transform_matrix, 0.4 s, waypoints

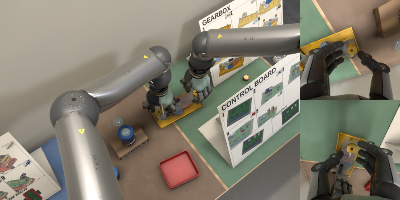R 595 -73 73, 0 1 -100, -82 -57 0, 35, tips 0 -25 145, 23 26 146, 0 28 146, -23 22 146. L 564 72 73, -1 0 -100, 19 98 0, 34, tips 0 27 144, 23 -24 147, 0 -25 147, -23 -22 146. Base. Camera 157 172 961, 45 -7 -89, -25 -97 -5
right matrix: 0.572 -0.820 0.000 0.595 -0.820 -0.572 0.009 -0.073 -0.007 -0.005 -1.000 0.073; gripper: 0.035; thumb: 0.000 -0.025 0.145; index: 0.023 0.026 0.146; middle: 0.000 0.028 0.146; ring: -0.023 0.022 0.146
left matrix: -0.983 0.186 -0.006 0.564 0.186 0.983 0.001 0.072 0.006 0.000 -1.000 0.073; gripper: 0.034; thumb: 0.000 0.027 0.144; index: 0.023 -0.024 0.147; middle: 0.000 -0.025 0.147; ring: -0.023 -0.022 0.146
base: 0.000 0.000 0.000

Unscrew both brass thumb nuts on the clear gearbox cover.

right matrix: -0.340 -0.940 0.000 0.606 -0.940 0.340 0.009 -0.074 -0.009 0.004 -1.000 0.073; gripper: 0.033; index: 0.023 0.025 0.146; middle: 0.000 0.025 0.147; ring: -0.023 0.024 0.146
left matrix: -0.408 0.913 -0.005 0.557 0.913 0.408 -0.001 0.067 0.001 -0.005 -1.000 0.073; thumb: 0.000 0.027 0.145; index: 0.023 -0.024 0.146; ring: -0.023 -0.024 0.146
